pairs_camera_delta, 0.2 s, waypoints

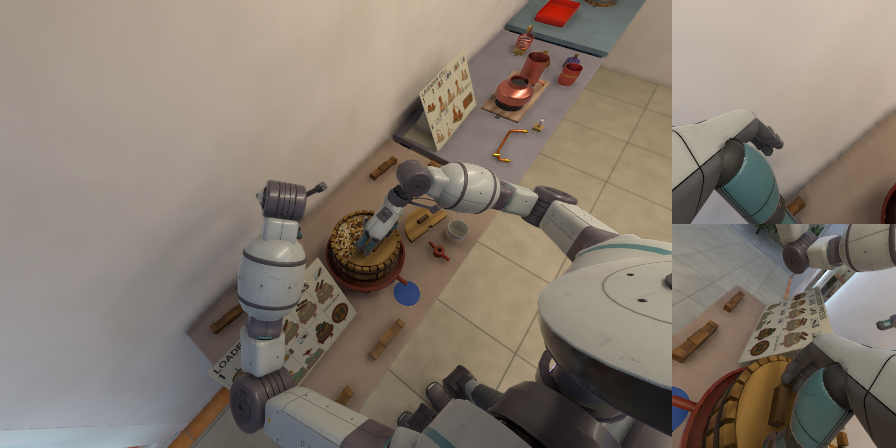R 134 57 1002, -2 48 88, -77 55 -32, 72, tips 21 12 153, 30 106 154, 6 103 154. L -154 -17 901, 7 53 85, 64 63 -44, 119, tips 22 14 152, 30 -130 154, 6 -130 154. Base. Camera 1104, -6 -53 -85

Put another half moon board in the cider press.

R: grip=-1 thumb thumb_x=+0 thumb_y=+0 thumb_z=+0 index index_x=+0 index_y=-3 index_z=+0 middle middle_x=+0 middle_y=+0 middle_z=+0 | L: position x=+0 y=+0 z=+0 | base forward=+0 left=+0 turn_left=+0.0
